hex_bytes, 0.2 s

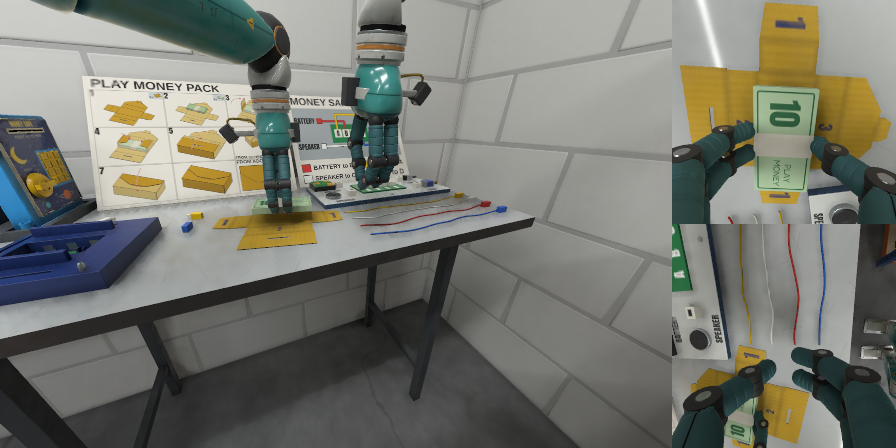R 47 77 362, -4 98 18, 37 18 -91, 14, tips 0 -16 145, 12 15 146, -12 15 146. L -102 131 404, 0 100 1, -18 -1 98, 49, tips 0 33 145, 12 -33 146, -12 -33 147. Base. Camera 171, 0 41 91, 100 0 0

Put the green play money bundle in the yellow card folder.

800800800800800800E3580080080080080080080080080084D7FF875800800800BA9800800800800800800800800800800800800
